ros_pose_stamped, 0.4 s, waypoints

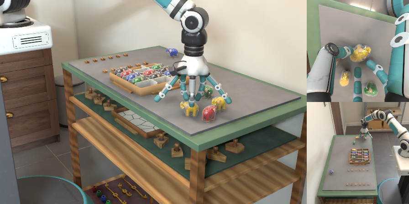R 440 -550 64, 0 0 -100, 66 75 0, 42, tips 0 -29 146, 108 -35 133, 17 23 147, -17 23 146, -113 -37 129. Base. Camera -307 -1413 522, 53 76 -38, 82 -57 0
pose: {position: {x: 0.4395, y: -0.5502, z: 0.0636}, orientation: {x: -0.353, y: -0.936, z: -0.002, w: 0.001}}
gripper: {position: 0.0417}
thumb: {thumb_x: 0.0000, thumb_y: -0.0287, thumb_z: 0.1465}
index: {index_x: 0.1083, index_y: -0.0350, index_z: 0.1334}
middle: {middle_x: 0.0171, middle_y: 0.0231, middle_z: 0.1465}
ring: {ring_x: -0.0172, ring_y: 0.0234, ring_z: 0.1462}
little: {little_x: -0.1125, little_y: -0.0365, little_z: 0.1290}
base: {forward: 0.0000, left: 0.0000, turn_left: 0.000}

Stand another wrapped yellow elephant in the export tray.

pose: {position: {x: 0.4381, y: -0.5499, z: 0.0464}, orientation: {x: -0.349, y: -0.937, z: -0.002, w: 0.000}}
gripper: {position: 0.0415}
thumb: {thumb_x: 0.0000, thumb_y: -0.0288, thumb_z: 0.1465}
index: {index_x: 0.1122, index_y: -0.0362, index_z: 0.1294}
middle: {middle_x: 0.0171, middle_y: 0.0233, middle_z: 0.1465}
ring: {ring_x: -0.0172, ring_y: 0.0239, ring_z: 0.1461}
little: {little_x: -0.1119, little_y: -0.0367, little_z: 0.1295}
base: {forward: 0.0000, left: -0.0001, turn_left: 0.000}
